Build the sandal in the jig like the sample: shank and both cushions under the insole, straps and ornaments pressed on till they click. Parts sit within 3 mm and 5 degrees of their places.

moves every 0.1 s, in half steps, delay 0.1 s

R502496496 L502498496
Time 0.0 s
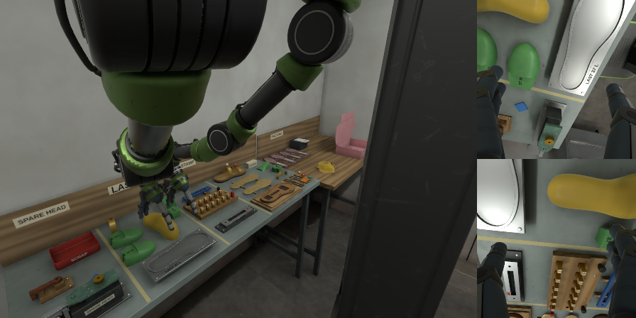C522 R435641463500600500416500554126t500425646i512574647m488574647e489555429 L422630425500600500584500446126t500575645i512426647m488426647e449547363

hold
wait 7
R500498500502502502500t500501500i500499500m500499500 L500494498502500502500
R490496516506510508500t500509500i500491500m500491500 L492484516512498508500
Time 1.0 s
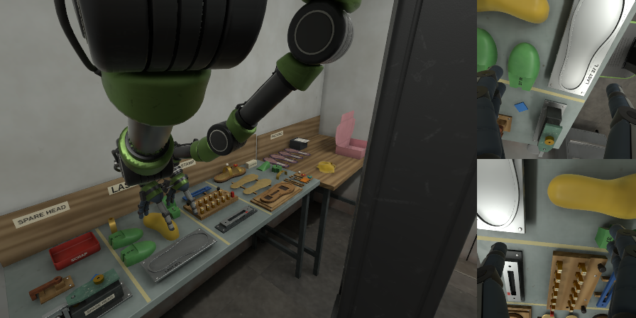C522 R435641463500600500416500554126t500425646i512574647m488574647e489555429 L422630425500600500584500446126t500575645i512426647m488426647e449546363

R480492534510520514500t500512500i500488500m500488500 L482470536524496514500
R484488550510536514500t500511500i500489500m500489500 L478450548538496522500
R496486556508550512500t500510499i500490499m500490499 L478432548546496528500
R514488554504558508500t500511500i500489500m500489500 L488418532548500532500
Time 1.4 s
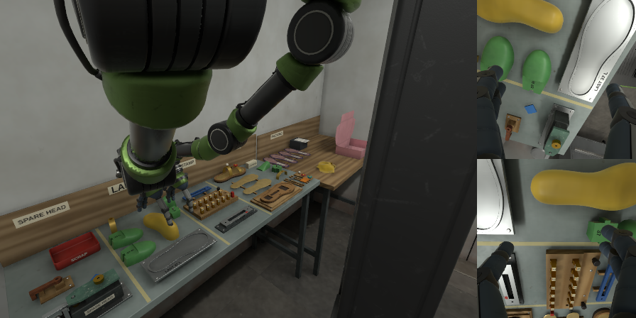C522 R432640468494600505422493562109t500436646i512562647m488562647e490554430 L419626431493599512585512449126t500575645i512426647m488426647e451551360

R532492546498562502500t500511500i500489500m500489500 L500408506548504532500
R544494538494562498500t500512500i500488500m500488500 L512404484546508532500
R558496536492566496500t500511498i500489497m500489497 L516398462546514536500
R572496539490576494500t500511494i500489493m500489493 L518388440544522544500
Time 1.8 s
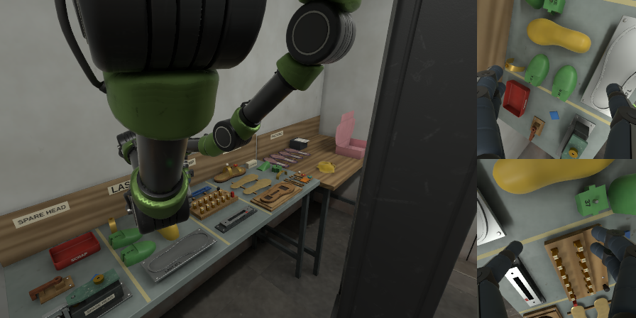C522 R437639479495600506454492589081t500450646i512548647m488548647e496555437 L418608434474586543578545456126t500575645i512426647m488426647e462569341

R590496545488586494500t500512488i500488487m500488487 L513380416538532554500
R610498545488592496500t500512485i500488486m500488486 L503384396528538562500
R624498541490594496500t500511489i500489490m500489490 L489398380512544568500
R632498537494594498500t500511494i500489495m500489495 L473420368493546574500
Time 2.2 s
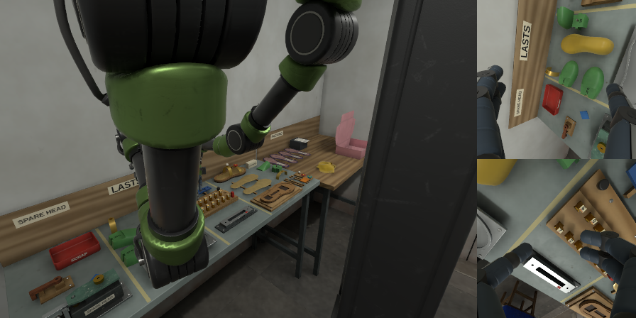C522 R454639487500600501505499600050t500465633i512532633m488532633e510562438 L419587421460563566549576457126t500575645i512426647m488426647e473578322

R630498533498596498500t500510498i500490499m500490499 L459440360475548574500
R622498531500596498500t500506500i500495500m500495500 L447458356456546570500
R608498531502596498500t500505500i500495500m500495500 L441472354444544562500
R596498535504594500500t500502499i500499499m500499499 L439482352432540552500
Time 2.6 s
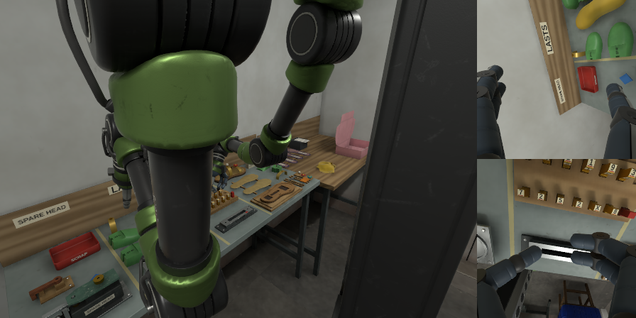C522 R476638493501600498560501580030t500476630i512523631m488523631e527572431 L412576397455555570498578438126t500575645i512426647m488426647e479581309

R588500537504594500500t500508496i500494498m500494498 L439488350426536543500
R584498541502596498500t500502499i500498499m500498499 L441492350422532531500
R584498545500596498500t500507497i500495498m500495498 L445496348420528519500
R584498551500596498500t500499502i500500501m500500501 L447498348422524505500
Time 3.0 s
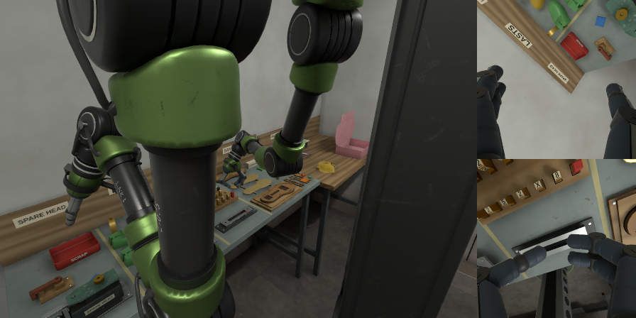C522 R492639500500600499594500533021t500481628i512519630m488519630e536576424 L401574371454571554466542416126t500575645i512426647m488426647e479581307

R588498553502594498500 L449498346426522495500
R590498555502592498500 L451498346432518484500
R590498553502586500500 L451500344438516476500
R584498547502574500500 L451500344448512470500
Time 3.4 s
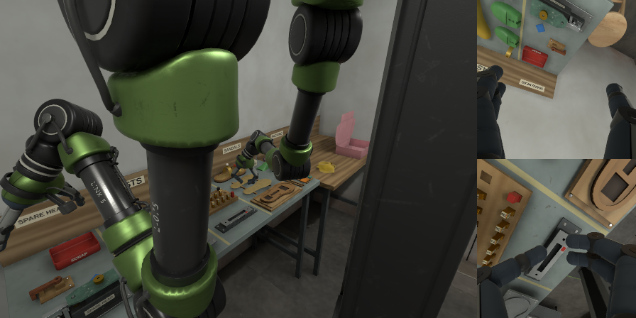C522 R506638509501600498599499483021t500480629i512519630m488519630e539577422 L393574347461587528455509411126t500575645i512426647m488426647e475581308

R568500536504558500500 L449500344458512466500
R540498520 L449498344468512462500
R516498506502514498500 L449500348478512464500
L451500356486510468500
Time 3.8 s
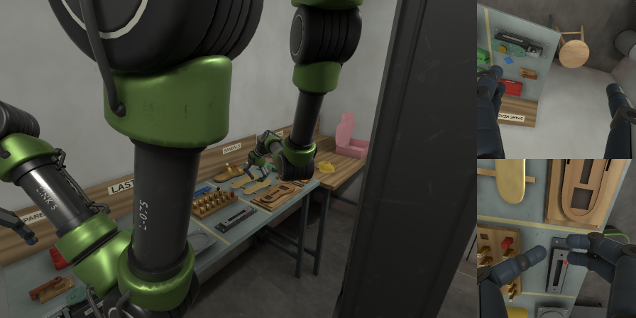C522 R518639517499600499585500447022t500480629i512519630m488519630e542577422 L385574320480598506448494415126t500575645i512426647m488426647e465579308

L457500374492510474500
L467500398496508480500
L479500426498506488500
L492498458
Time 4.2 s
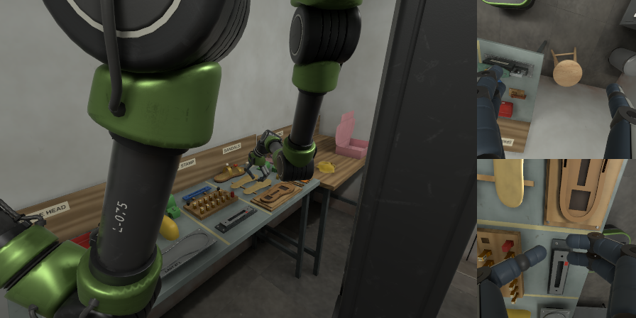C522 R518638517500600500584499446022t500480629i512519630m488519630e542577422 L377574296499600501441500419126t500575645i512426647m488426647e452575303

L498498482
hold
hold
hold
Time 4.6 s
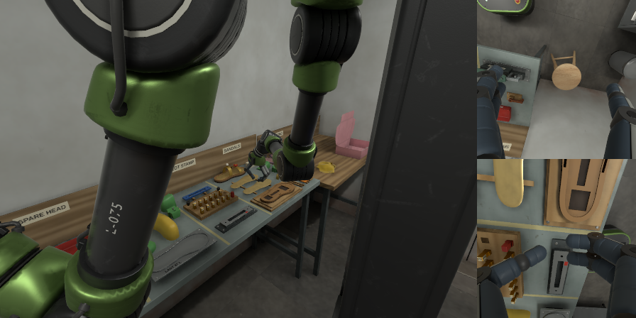C522 R518638517500600500584499446022t500480629i512519630m488519630e542577422 L376574293500600500441500419126t500575645i512426647m488426647e452575302

hold
hold
R502498496 L504500496
R504496496
hold
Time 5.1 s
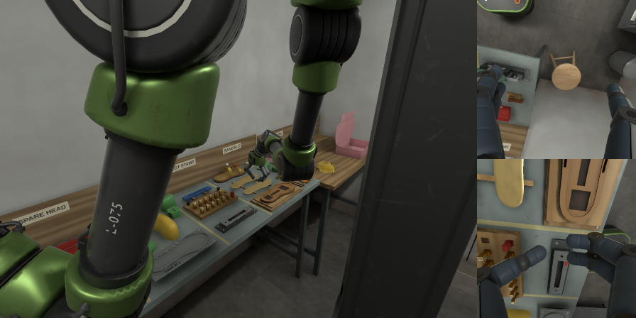C522 R518638516500600500584499446022t500480629i512519630m488519630e542577421 L376574292500600500441500419126t500575645i512426647m488426647e452575302

R502498498
hold
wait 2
B502496498
B505486493
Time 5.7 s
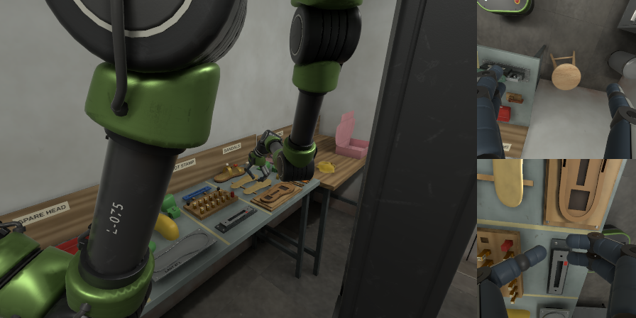C522 R519638516500600500584499446022t500480629i512519630m488519630e542577422 L376574293500600500441500419126t500575645i512426647m488426647e452575303

B509474488
B512463483
B515453478
B517446474
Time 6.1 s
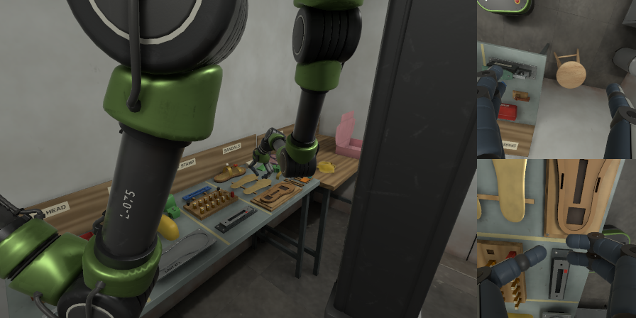C522 R528638528501600500582499443022t500480629i512519630m488519630e550577436 L377575310500600501438501422126t500575645i512426647m488426647e454575321

B519441472
B519439471
B519440471
B518443472
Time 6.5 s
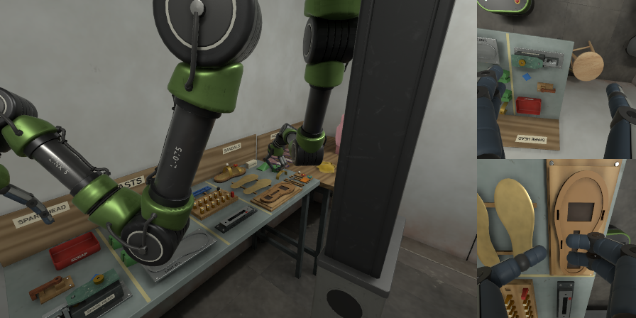C522 R552639554500600499577499436022t500480629i512519630m488519630e566577460 L384574350500600500431500427126t500575645i512426647m488426647e461575354

B517448475
B514455479
B512465483
B508476488
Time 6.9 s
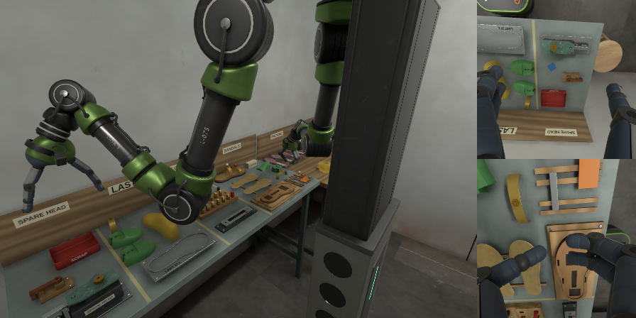C522 R574639574500600499572499431022t500480629i512519630m488519630e579577477 L391574382500600500426500432126t500575645i512426647m488426647e467575378

B504488494
hold
hold
L498500494
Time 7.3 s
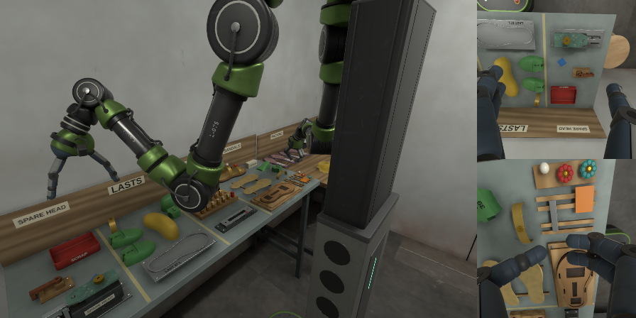C522 R578638578500600499571499430022t500480629i512519630m488519630e581577479 L393574388500600500425500433126t500575645i512426647m488426647e468575382

hold
hold
hold
hold
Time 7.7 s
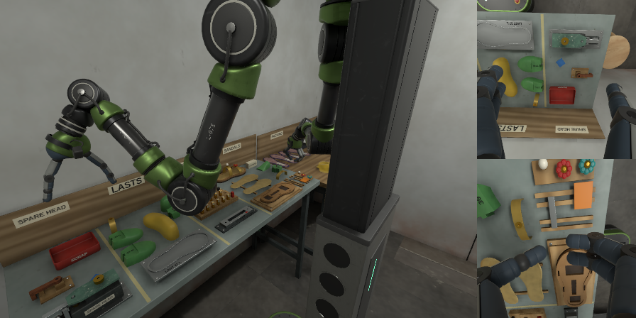C522 R578638577500600499571499430022t500480629i512519630m488519630e581577480 L392574388500600500425500434126t500575645i512426647m488426647e468575382

hold
hold
hold
hold
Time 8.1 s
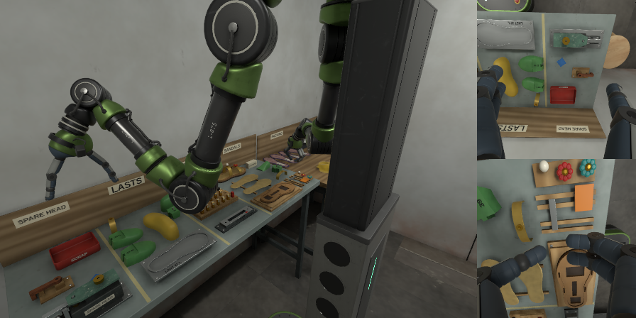C522 R578638578500600500571499430022t500480629i512519630m488519630e582577480 L393574388500600500425500433126t500575645i512426647m488426647e468575382

R502504500
R504524502
R508550504
R508574502
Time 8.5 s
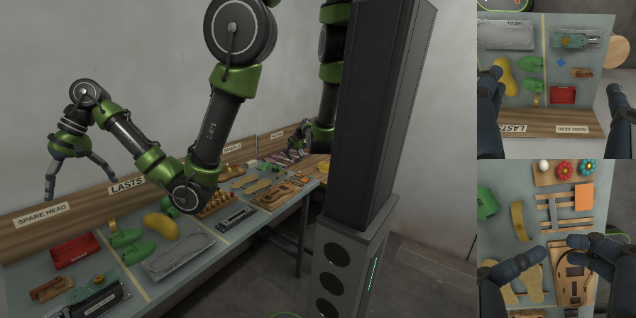C522 R578641578500600499571499430022t500480629i512519630m488519630e582577480 L393574388500600500425500433126t500575645i512426647m488426647e468575382

R506586500
R502582498
R500570500502500500500
R500542498
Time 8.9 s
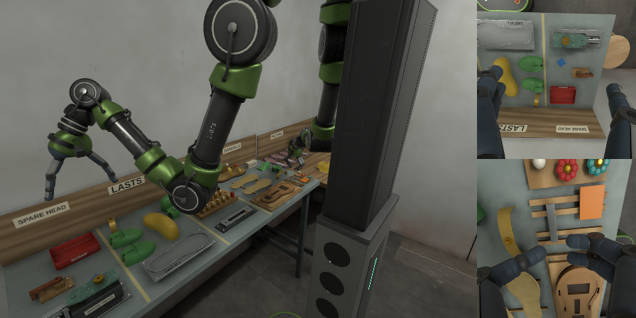C522 R579655578500600499571499430022t500480629i512519630m488519630e582576484 L393574388500600500425500433126t500575645i512426647m488426647e468575382

R500520496
hold
hold
hold
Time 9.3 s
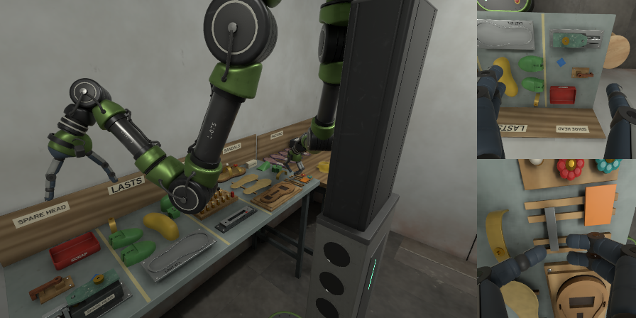C522 R579659578500600500571500430022t500480629i512519630m488519630e582575485 L393574388500600500425500433126t500575645i512426647m488426647e468575382

R502522506
R502544510
R502556510
R502550504
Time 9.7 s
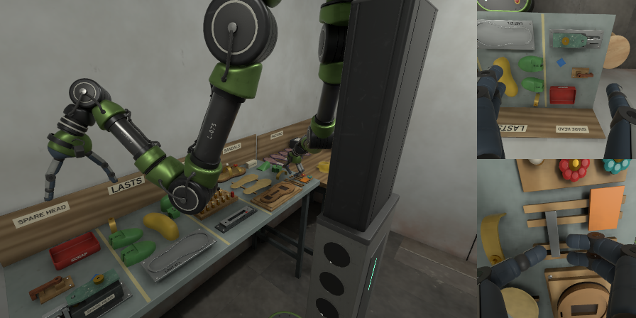C522 R579664579500600500571500430022t500480629i512519630m488519630e583574487 L393574388500600500425500433126t500575645i512426647m488426647e468575382

R502532500
hold
hold
Rt500504500i500496500m500496500
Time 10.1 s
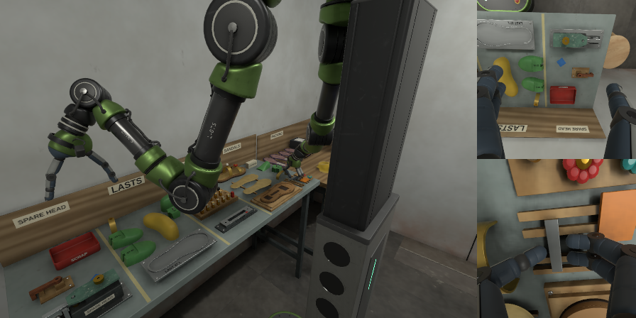C522 R580670580500600500571500430022t500480629i512519630m488519630e583572492 L393574388500600500425500433126t500575645i512426647m488426647e468575382

Rt500505500i500495500m500495500
hold
Rt500505500i500495500m500495500
Rt500505500i500495500m500495500
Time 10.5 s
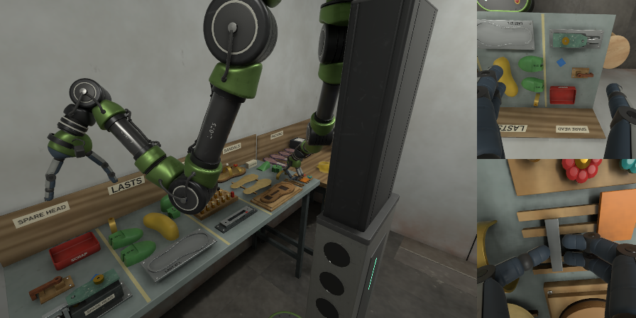C522 R580670580500600500571500430012t500485629i512514630m488514630e583572492 L393574388500600500425500433126t500575645i512426647m488426647e468575382

R500498498t500505500i500495500m500495500
Rt500500499i500499500m500499500
Rt500502498i500499499m500499499
Rt500503497i500498498m500498498
hold
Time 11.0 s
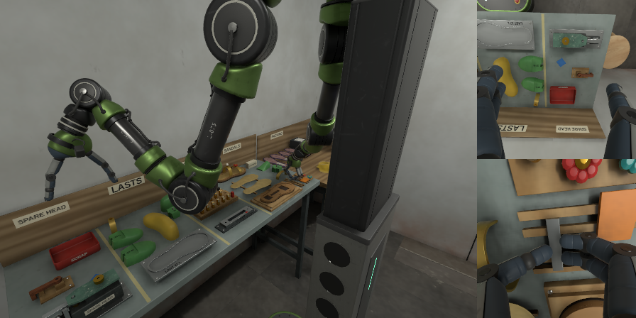C522 R579670580500600500571500430006t500489628i512512630m488512630e583572492 L393574388500600500425500433126t500575645i512426647m488426647e468575382

Rt500503499i500498499m500498499
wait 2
R500486498
R498472496i500498499m500498499
R488452482
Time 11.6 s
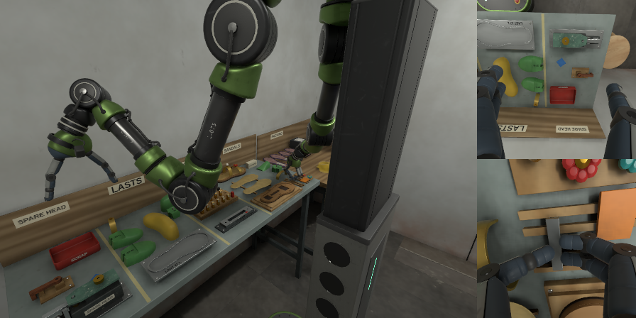C522 R579668580500600500571500430005t500489628i512511630m488511630e583573491 L393574388500600500425500433126t500575645i512426647m488426647e468575382

R474442460t500502499
R451448424
R431462396
R415480375500498502500
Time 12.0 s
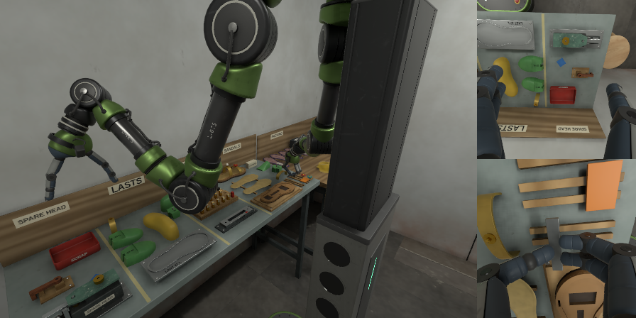C522 R572659569500600500571500430005t500489628i512511630m488511630e580579474 L393574388500600500425500433126t500575645i512426647m488426647e468575382

R409490367
R409498363
R411500367
R419502379
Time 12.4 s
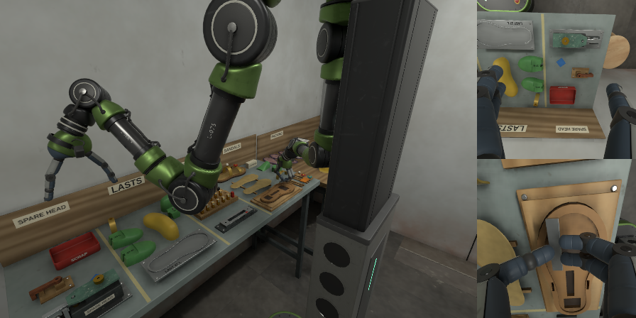C522 R556658546500600500572500430005t500489628i512511630m488511630e578582450 L392574388500600500425500433126t500575645i512426647m488426647e468575382

R431504396
R449514424
R468524450
R484522476
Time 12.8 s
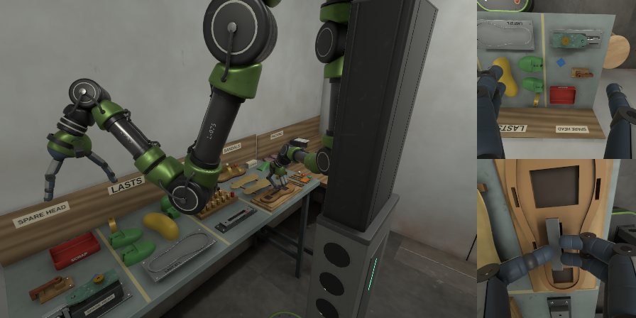C522 R545660530500600500572500430005t500489628i512511630m488511630e582581439 L392574388500600500425500433126t500575645i512426647m488426647e468575382

hold
hold
hold
hold
hold
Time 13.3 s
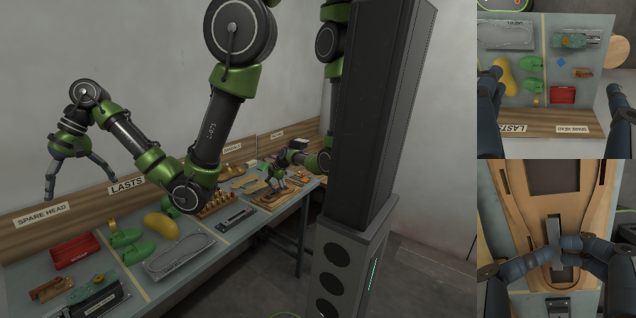C522 R544662529500600500572500430005t500489628i512511630m488511630e582581438 L392574388500600500425500433126t500575645i512426647m488426647e468575382

hold
R504500500
hold
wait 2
R502506498
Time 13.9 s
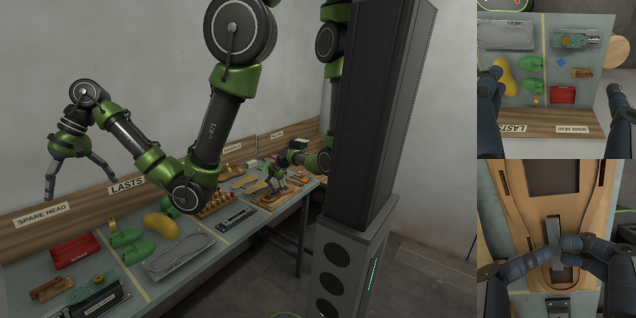C522 R545662530499600500572500430005t500489628i512511630m488511630e582581439 L392574388500600500425500433126t500575645i512426647m488426647e468575382

R502512498500502500500
hold
Rt500503498i500499500m500499500
R502500500
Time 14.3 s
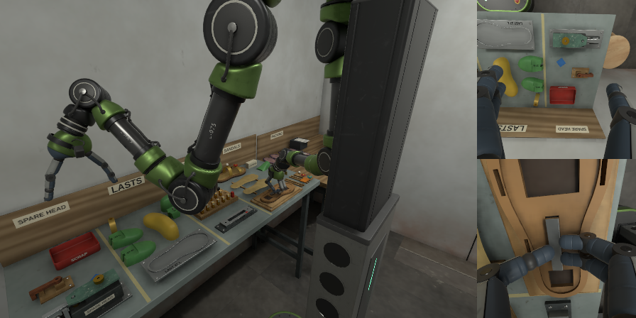C522 R545664529500600500571500430005t500489628i512511630m488511630e582581439 L392574388500600500425500433126t500575645i512426647m488426647e468575382

hold
hold
R502502500i500498499m500498499
R502504500
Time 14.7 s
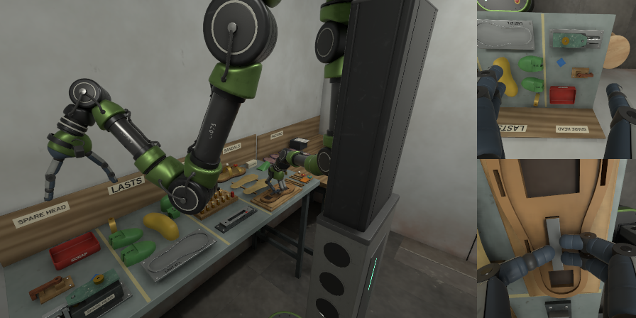C522 R545664529500600500571500430005t500490628i512512631m488512631e582581439 L392574388500600500425500433126t500575645i512426647m488426647e468575382

R502504500
R502504500
hold
hold
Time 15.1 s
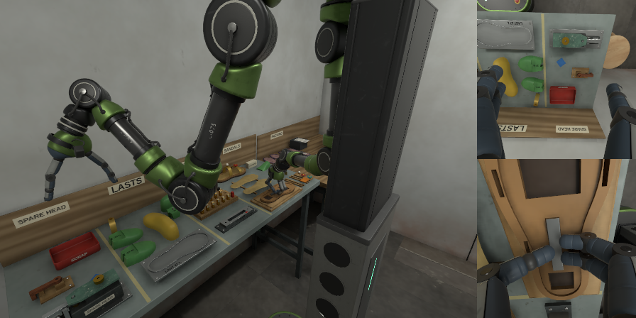C522 R545665530500600500571500430005t500489628i512512631m488512631e582581439 L392574388500600500425500433126t500575645i512426647m488426647e468575382

hold
R502500498t500502499
Rt500501500i500499500m500499500
Rt500499500i500501500m500501500
Rt500498500i500502500m500503500
Rt500496500i500504500m500504500
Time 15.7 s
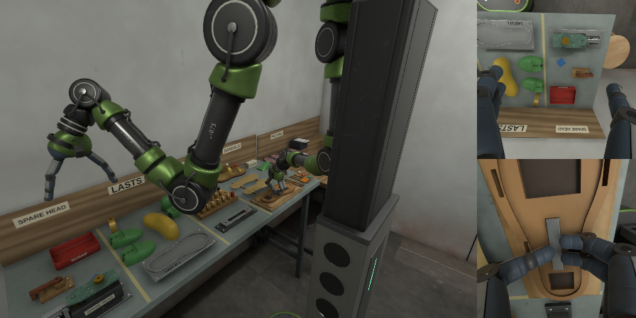C522 R545665529500600500571500430005t500489628i512512631m488512631e582581439 L392574388500600500425500433126t500575645i512426647m488426647e468575382

R500500500t500495500i500505500m500505500
Rt500494501i500505500m500504500
Rt500495501m500503500
hold
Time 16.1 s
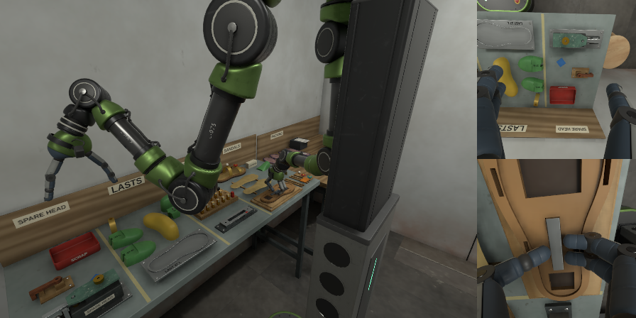C522 R544665529500600500571500430017t500483628i512517631m488517631e582581439 L392574388500600500425500433126t500575645i512426647m488426647e468575382

Rt500498501
R502498500t500495501i500504500m500504500
R502492500t500487501i500512500m500513500
R502484500t500486500i500514500m500514500
R494486506i500511500
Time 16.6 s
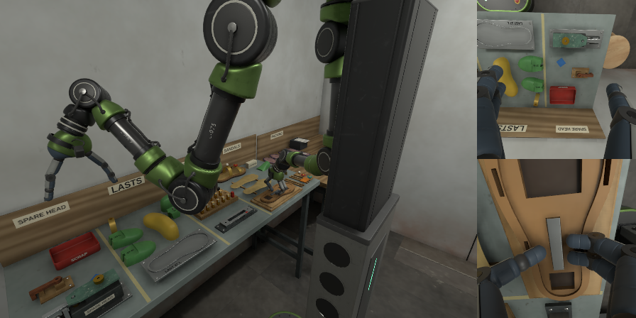C522 R544664530500600500571500430032t500474630i512524631m488524631e582581439 L392574388500600500425500433126t500575645i512426647m488426647e468575382

R484492514t500495500
R478498522
R476498522
R482500518
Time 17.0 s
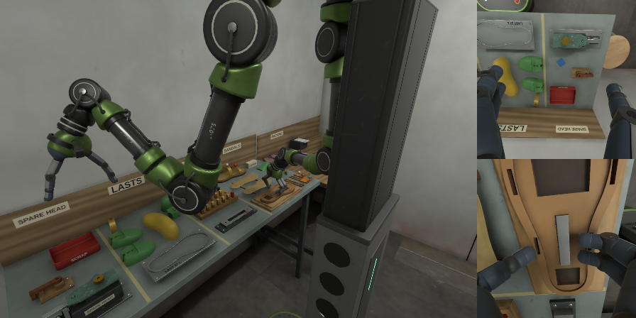C522 R542663532500600500571500430048t500467630i512532631m488532631e581581443 L393574388500600500425500433126t500575645i512426647m488426647e468575382

R488500514
R494506506
R498510502
R500514500
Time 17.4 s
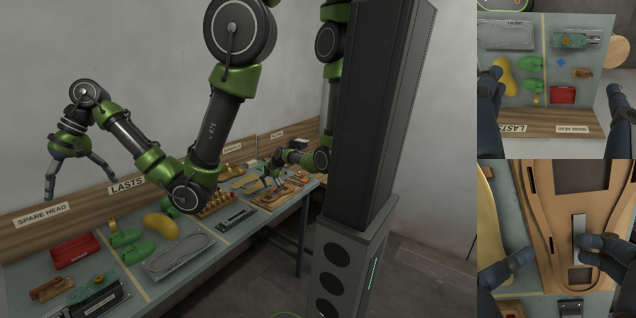C522 R539664535500600500571500430048t500467630i512532631m488532631e581581445 L392574388500600500425500434126t500575645i512426647m488426647e468575382

R500516500
R500522500
R500528500
R502534500
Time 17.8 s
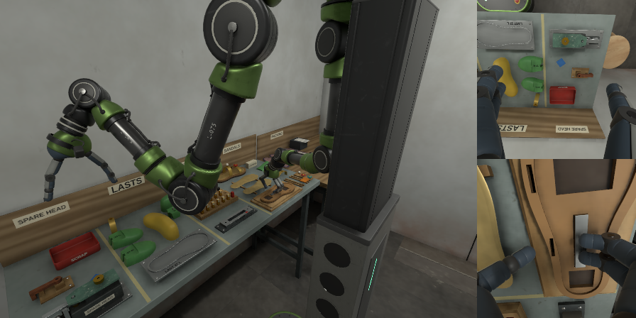C522 R539665535500600500571500430048t500467630i512532629m488532629e580581447 L393574387500600500425500434126t500575645i512426647m488426647e468575382

R502534500i500500503m500500503
R502532500i500500504
Ri500500505m500500505
R500528500502498502500i500500506m500500506
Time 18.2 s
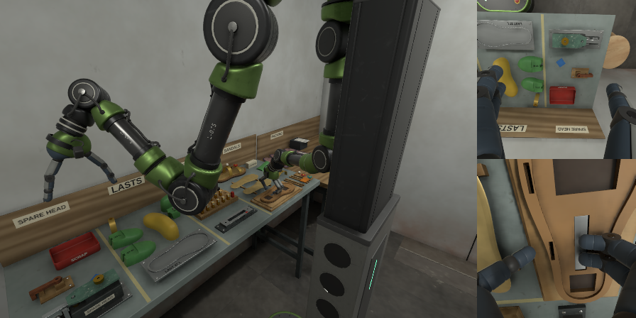C522 R539666535501600499571499430048t500467630i512532627m488532627e580581448 L393574387500600500425500434126t500575645i512426647m488426647e468575382

Ri500500507m500500507
Ri500501507m500501507
R500524500i500501508m500501508
R500506500
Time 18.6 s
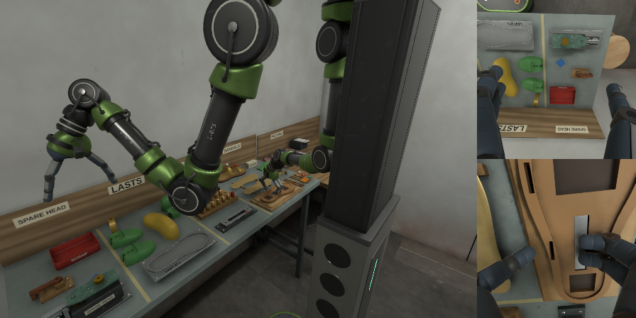C522 R539666535502600499571498430048t500467630i512532628m488532628e580581448 L393574387500600500425500434126t500575645i512426647m488426647e468575382

R502486500
R508470504i500502506m500502506
R520458510
R544456526i500500498m500500498
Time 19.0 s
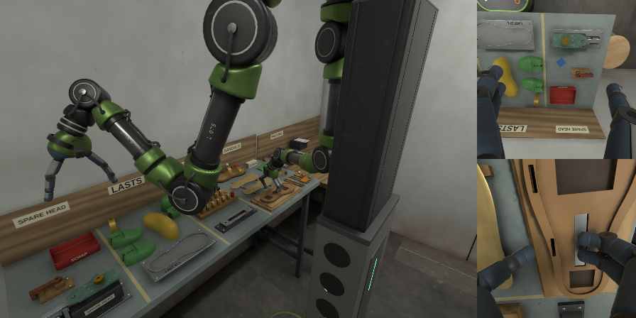C522 R539663536501600499572499430049t500467630i512533635m488533635e580582445 L392575388500600500425500433126t500575645i512426647m488426647e468575382

R572464541i500499496m500499496
R598478561i500499495m500499495
R615490575
R623498583
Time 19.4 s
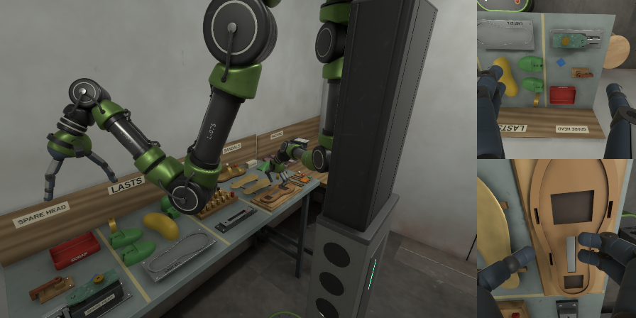C522 R552657543500600500572501430048t500467630i512532632m488532631e579582450 L393574387500600500425500433126t500575645i512426647m488426647e468575382

R627500585
R629500585
R629498583
R621498577
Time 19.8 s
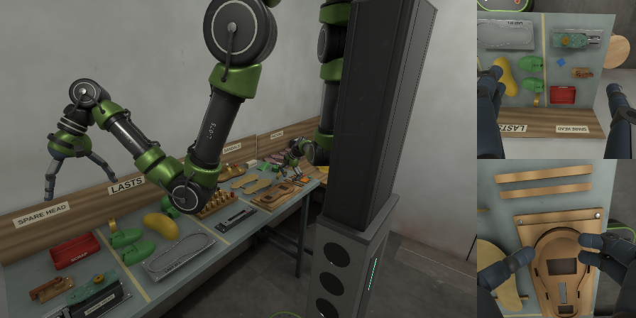C522 R574657559499600500572501430048t500467630i512532631m488532630e580581465 L392574388500600500425500434126t500575645i512426647m488426647e468575382

R610498569
R590504557
R572510545
R542510528
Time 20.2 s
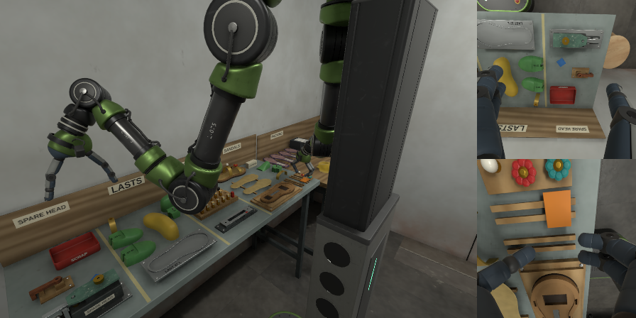C522 R593658571499600500572501430048t500467630i512532631m488532630e586577480 L393574388500600500425500433126t500575645i512426647m488426647e468575382

R520504512
hold
hold
hold
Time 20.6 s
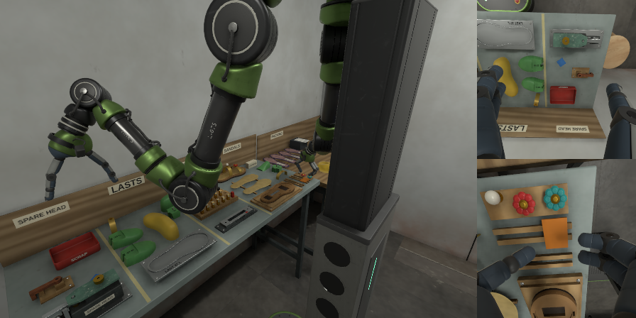C522 R597659574500600500572500430048t500467630i512532631m488532630e587576482 L393574388500600500425500433126t500575645i512426647m488426647e468575382

hold
hold
hold
R498500498
hold
